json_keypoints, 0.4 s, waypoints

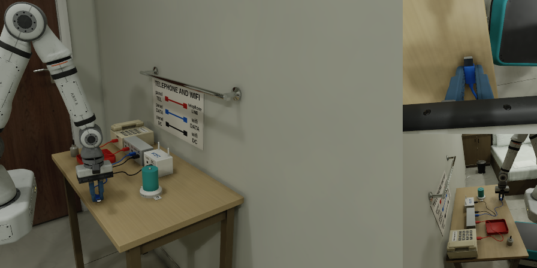R 371 -9 12, 0 0 -100, -99 -11 0, 14. Base. Camera 327 -1073 598, 35 88 -33, 93 -37 1
{"arm": {"points": [371.5, -8.5, 132.0, 388.4, -6.7, 12.0, 354.3, -10.3, 12.0]}, "base": [0.0, 0.0, 0.000]}

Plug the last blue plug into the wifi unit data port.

{"arm": {"points": [372.5, -8.6, 152.0, 381.2, -6.8, 31.9, 361.5, -10.2, 32.1]}, "base": [-0.1, 0.0, 0.000]}
